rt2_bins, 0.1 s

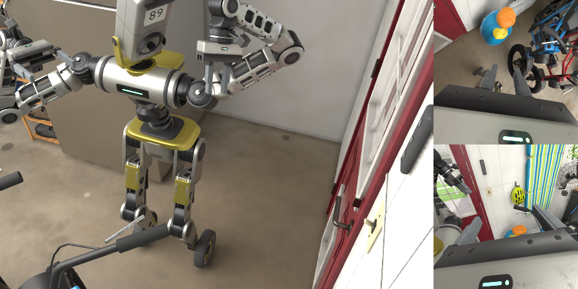R 300 -111 1359, 34 94 -7, 94 -34 11, 110. L 191 320 1333, 43 7 -90, 65 -72 26, 35. Camera 958 602 1920, -67 -25 -70, -35 94 1

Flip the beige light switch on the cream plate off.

0 128 128 128 128 128 128 0 137 143 124 135 128 137 255
